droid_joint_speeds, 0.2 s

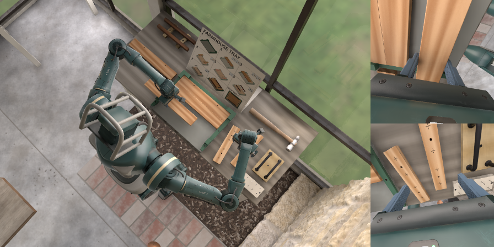R joints 47 65 -36 103 -104 108 27, 427 -390 123, -1 -1 -100, 1 -100 1, 110. L joints 98 29 -107 116 -89 76 -3, 364 78 75, -1 3 -100, -100 -1 1, 56. Torso joints 405. Base. Camera 48 -475 1744, 16 23 -96, 69 -73 -6

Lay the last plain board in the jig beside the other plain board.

[0.01, 0.00, 0.00, 0.00, 0.00, 0.01, 0.00, 0.00, -0.07, -0.75, 0.11, -0.57, 0.13, 0.03, 0.16, 0.58, -0.004, 0.000, 0.000, 0.00]
